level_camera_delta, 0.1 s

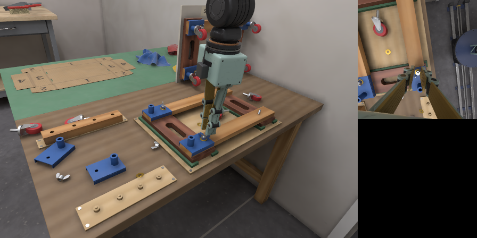R 124 393 581, 0 100 0, 34 0 -94, 20. Base. Camera 1297, 4 54 84, 100 -7 0

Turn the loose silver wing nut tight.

R489500492500532500510 B500500500
